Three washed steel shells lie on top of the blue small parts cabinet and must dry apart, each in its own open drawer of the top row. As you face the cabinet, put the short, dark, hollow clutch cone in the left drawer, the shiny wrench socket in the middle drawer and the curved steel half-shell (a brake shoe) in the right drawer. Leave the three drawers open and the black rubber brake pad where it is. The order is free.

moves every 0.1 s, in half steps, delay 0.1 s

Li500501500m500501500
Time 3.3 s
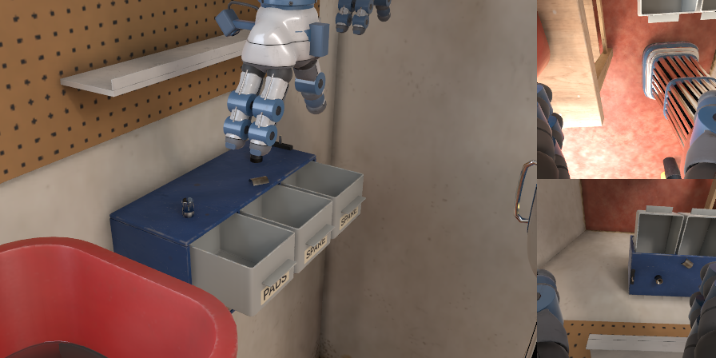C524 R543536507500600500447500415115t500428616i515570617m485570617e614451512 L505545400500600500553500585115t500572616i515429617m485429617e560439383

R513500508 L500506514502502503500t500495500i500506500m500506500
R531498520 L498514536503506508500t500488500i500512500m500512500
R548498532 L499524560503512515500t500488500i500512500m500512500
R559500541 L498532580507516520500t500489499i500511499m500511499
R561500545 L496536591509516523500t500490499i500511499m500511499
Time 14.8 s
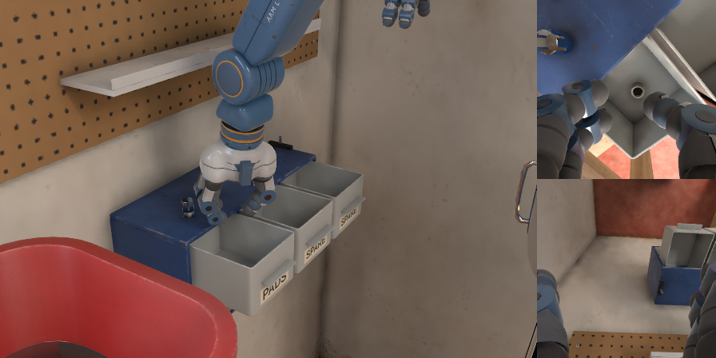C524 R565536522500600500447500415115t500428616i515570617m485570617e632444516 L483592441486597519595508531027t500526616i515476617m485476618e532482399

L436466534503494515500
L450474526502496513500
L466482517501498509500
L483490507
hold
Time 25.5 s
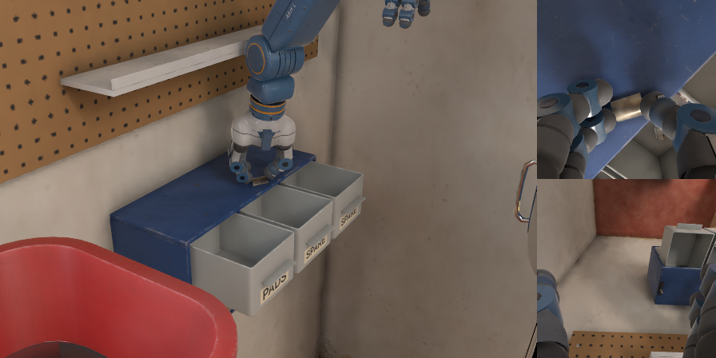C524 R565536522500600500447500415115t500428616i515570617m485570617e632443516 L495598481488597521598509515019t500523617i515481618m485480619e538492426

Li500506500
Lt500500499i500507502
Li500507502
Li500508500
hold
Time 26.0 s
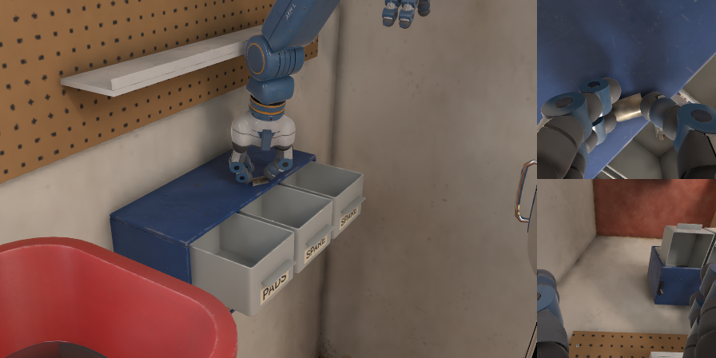C524 R565536522500600500447500415115t500428616i515570617m485570617e632443516 L495598481488597521598509515017t500523616i515487621m485480618e538492426

Lt500498500i500503498m500503499
hold
Lt500498499
L502502503501506502500t500498499i500499500
L509502509501514502500
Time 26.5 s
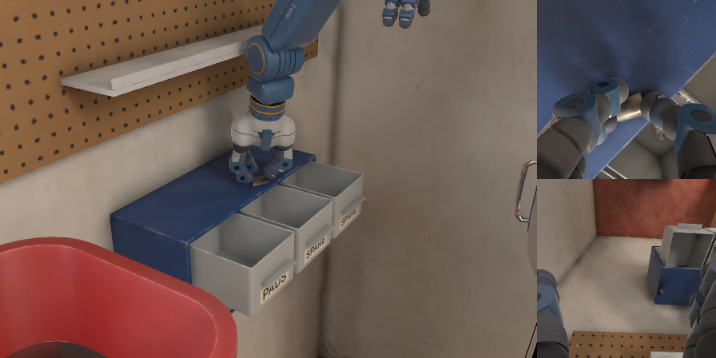C524 R565536522500600500447500415115t500428616i515570617m485570617e632443516 L495598481488597521599509514014t500523616i515492619m485480618e537492426

L516502516504524502500
L521502522507532503500
L525502524507536503500
L526502526507538500500
L526502526507538500500
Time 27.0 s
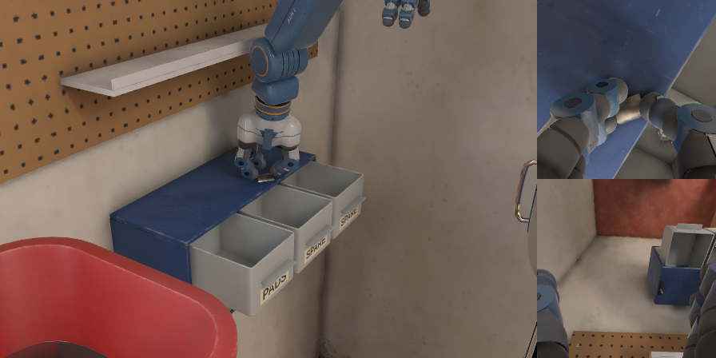C524 R565536522500600500447500415115t500428616i515570617m485570617e632443516 L500598486492596528599511488013t500522615i515492619m484480618e536494423

L524502527507538500500
L526502526507538500500e490532483
L526502526509538499500
L525502524509538499500
L525502524508538501500m502503499
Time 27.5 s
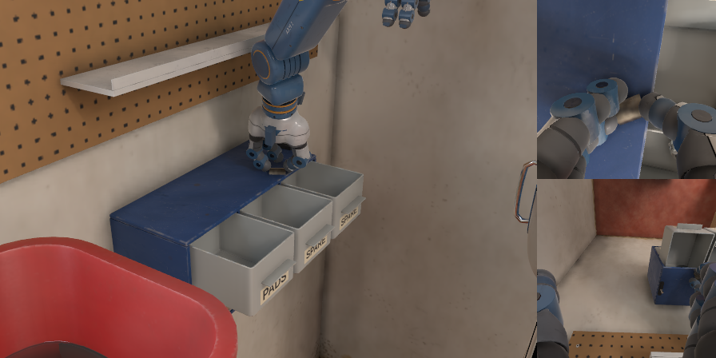C524 R565536522500600500447500415115t500428616i515570617m485570617e632444516 L506598493504593536589513456013t500522615i515492619m484481617e534502419

L526504526510538503500
L523504525510536503500
L521504519510530503500
L515504514507524503500
L511504509504514502500
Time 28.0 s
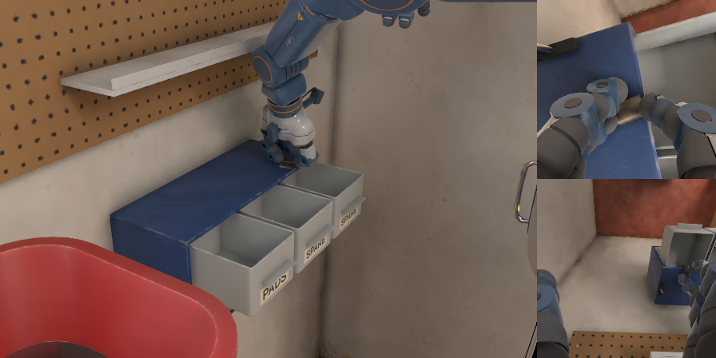C524 R565536522500600500447500415115t500428616i515570617m485570617e632444516 L511598499513591540571520432013t500522615i515492619m484480618e534508419

L506504505503506500500
L503504500
hold
hold
Lm501502499
